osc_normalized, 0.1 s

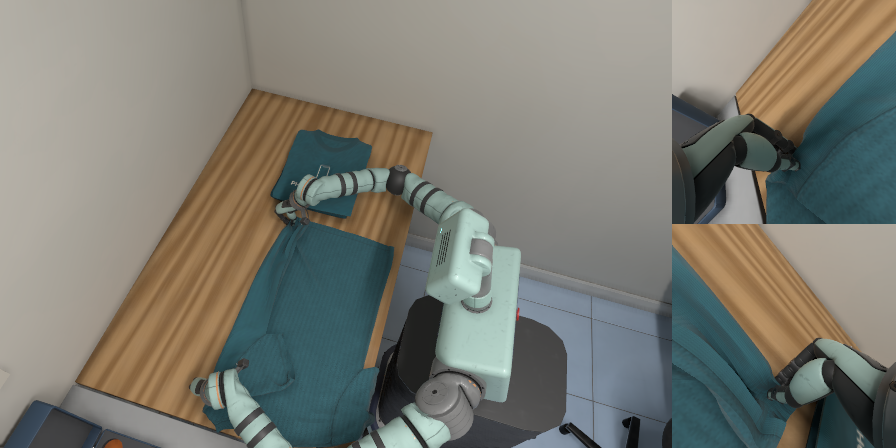R 654 -239 815, -12 0 -99, 99 0 -12, 3, tips 11 26 105, 14 41 105, 4 42 106. L 660 321 816, -12 0 -99, -99 -1 12, 0, tips 14 -31 106, 22 -44 106, 4 -45 107. Base. Camera 326 529 2061, 12 -54 -83, -96 -29 5

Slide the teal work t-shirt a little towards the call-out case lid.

[0.016, -0.002, 0.017, 0.000, 0.000, 0.000, 1.00, 0.000, 0.000, 0.000, 0.000, 0.000, 0.000, 0.000, 0.000, 0.000, 0.016, 0.001, 0.017, 0.000, 0.000, 0.000, 0.99, 0.000, 0.000, 0.000, 0.000, 0.000, 0.000, 0.000, 0.000, 0.000, 0.000, 0.000, 0.000]
